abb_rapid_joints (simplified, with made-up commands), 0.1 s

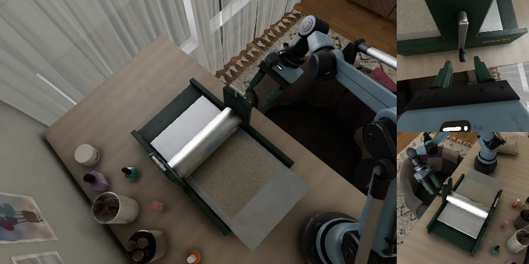R joints -7 39 124 36 106 54, 388 169 100, -34 53 -78, 70 70 17, 51. Camera 35 244 732, 36 14 -92, 2 -99 -14
MoveAbsJ [-6.9,38.7,123.8,36.2,105.9,53.8], v10, fine, tool0;
g_MoveTo 51.2;

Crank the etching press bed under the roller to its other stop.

MoveAbsJ [-7.1,38.9,124.2,36.1,105.8,53.7], v20, fine, tool0;
